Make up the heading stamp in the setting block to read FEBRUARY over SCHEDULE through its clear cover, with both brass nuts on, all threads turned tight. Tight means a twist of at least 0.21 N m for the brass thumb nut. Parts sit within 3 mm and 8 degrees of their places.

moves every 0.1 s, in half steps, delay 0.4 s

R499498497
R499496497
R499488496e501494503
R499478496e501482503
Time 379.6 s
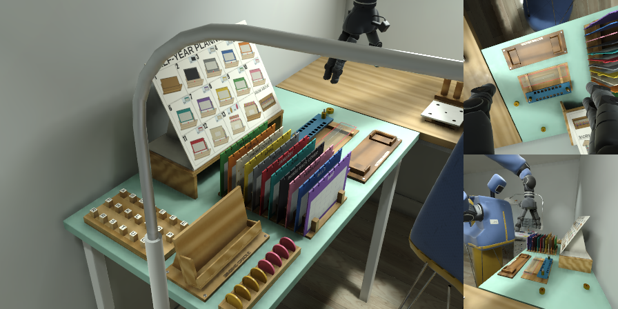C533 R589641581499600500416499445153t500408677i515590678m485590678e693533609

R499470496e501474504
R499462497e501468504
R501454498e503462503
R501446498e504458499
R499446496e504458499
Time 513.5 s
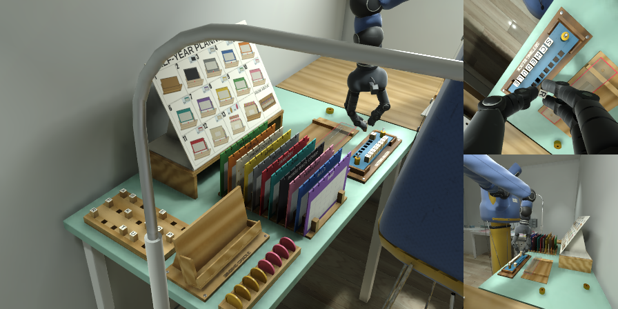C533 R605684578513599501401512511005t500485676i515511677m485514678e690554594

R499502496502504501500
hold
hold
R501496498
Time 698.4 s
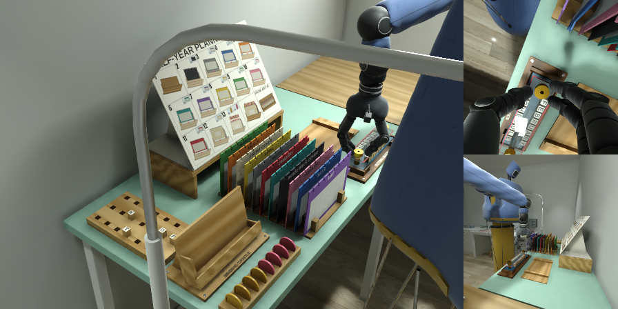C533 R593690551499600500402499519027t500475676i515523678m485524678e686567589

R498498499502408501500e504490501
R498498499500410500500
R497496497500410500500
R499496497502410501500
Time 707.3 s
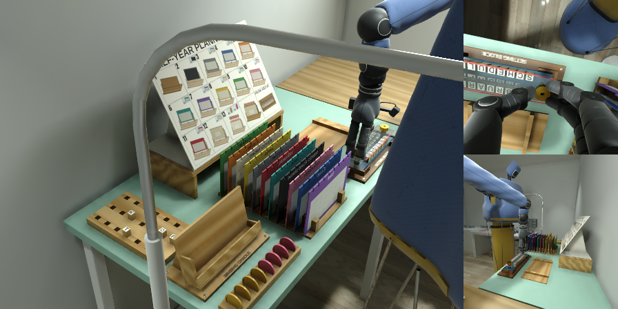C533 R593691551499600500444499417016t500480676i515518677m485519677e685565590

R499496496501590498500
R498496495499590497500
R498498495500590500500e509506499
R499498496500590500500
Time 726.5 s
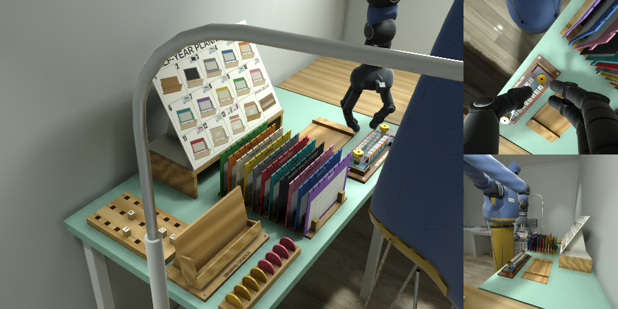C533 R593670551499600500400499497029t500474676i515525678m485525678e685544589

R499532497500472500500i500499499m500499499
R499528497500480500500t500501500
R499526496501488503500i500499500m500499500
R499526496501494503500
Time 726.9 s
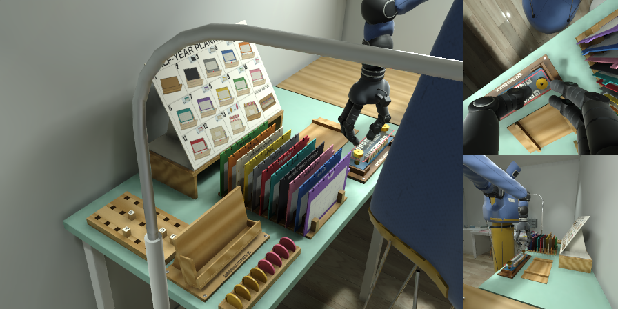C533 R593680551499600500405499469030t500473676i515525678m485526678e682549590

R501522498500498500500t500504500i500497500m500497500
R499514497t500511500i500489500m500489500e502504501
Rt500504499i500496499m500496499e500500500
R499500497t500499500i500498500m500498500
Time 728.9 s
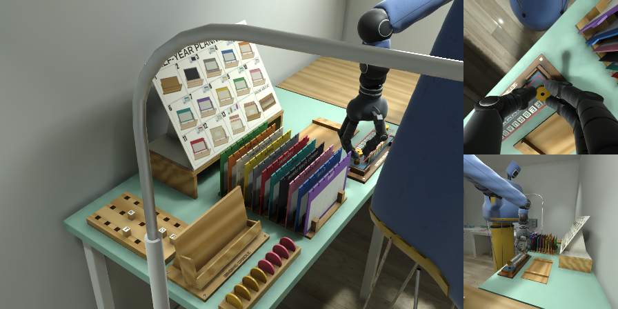C533 R593691551499600500400499495013t500482676i515515677m485519678e681557591

Rt500514494i500493497m500486495
Rt500505498i500498499m500495498
Rt500499500i500501500m500501500
Rt500498500i500502500m500502500
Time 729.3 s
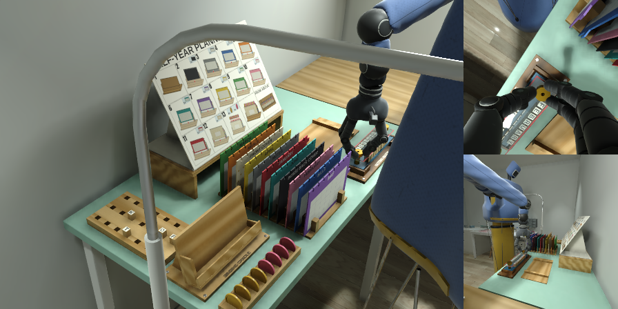C533 R593691551499600500400499508013t500482676i515514677m485520678e681558591

Rt500497500i500504500m500503500
Rt500497500i500504500m500503500
Rm500502500
Ri500502500
R499494497t500497500i500506500m500503500
R499480496t500497500i500508500
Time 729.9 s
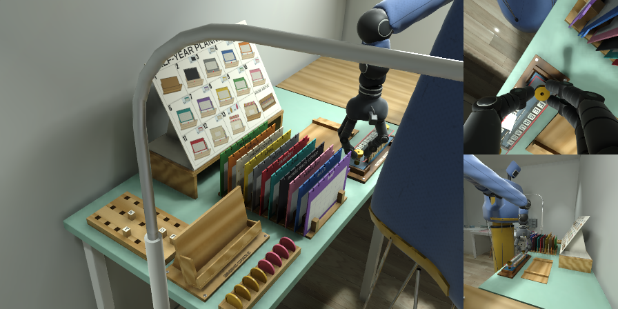C533 R593691551499600500400499509020t500478676i515517677m485523678e681558591

R499462496t500497500i500507501e511474498
R499440496i500503501e512460496
R501422498e522454493
R501414498t500499500e524450492
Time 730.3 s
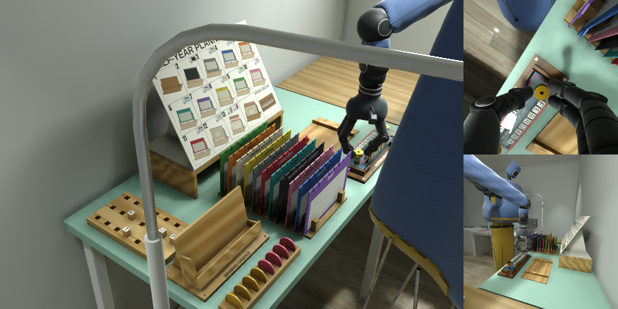C533 R593690551499600500400499509026t500475676i515522677m485525678e681558591

R501412498e520448490
R499424497e518456492
R499440497e513466492
R499456497
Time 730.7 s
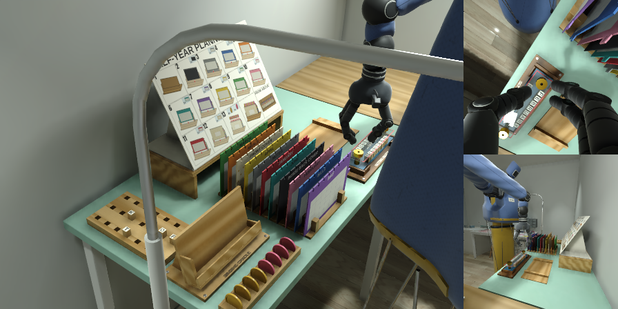C533 R593676551499600500400499509032t500473676i515527678m485527678e684550590

R499470497
R499486497
R499494497
hold
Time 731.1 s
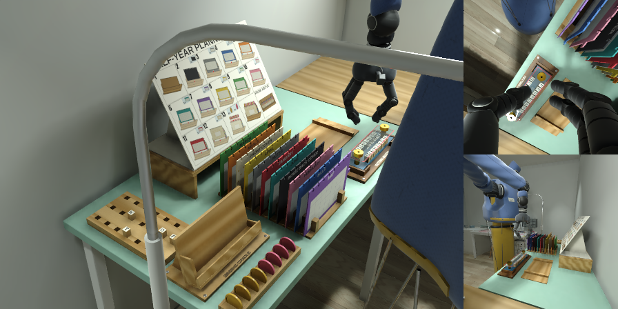C533 R593661551499600500400499509032t500472676i515527678m485527678e687539588

hold
hold
hold
hold
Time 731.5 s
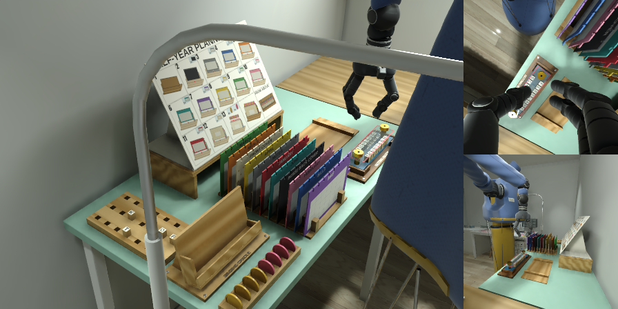C533 R593659551499600500400499509032t500472676i515527678m485527678e687537587

hold
hold
hold
hold
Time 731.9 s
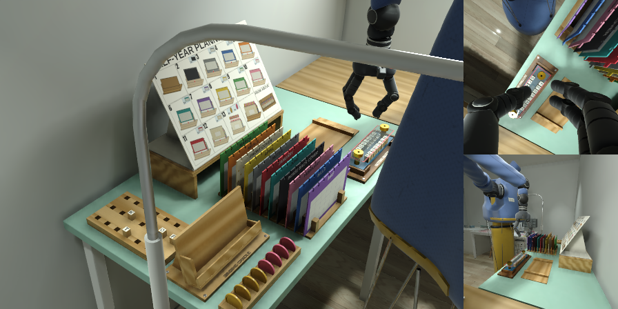C533 R593659551499600500400499509032t500472676i515527678m485527678e687537588

hold
hold
hold
hold
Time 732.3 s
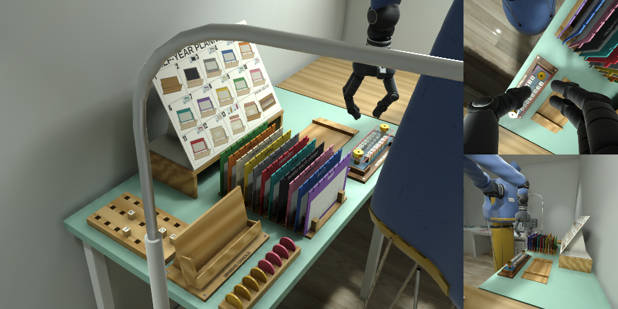C533 R593659551499600500400499509032t500472676i515527678m485527678e687537588

done
